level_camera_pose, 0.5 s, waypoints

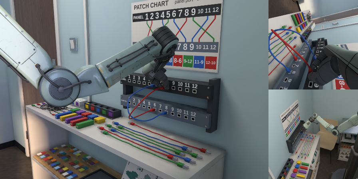R 116 176 924, 49 75 45, -63 -5 77, 1, tips 18 42 148, 22 69 150, 8 54 76, -14 52 68. Base. Camera 411, 0 20 98, 100 0 0
R529544481549575545437495577001t500500500i500500500m500500500r500500500 B500500500

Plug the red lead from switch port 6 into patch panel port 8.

R527544479549575545437495577000t503509498i500493498
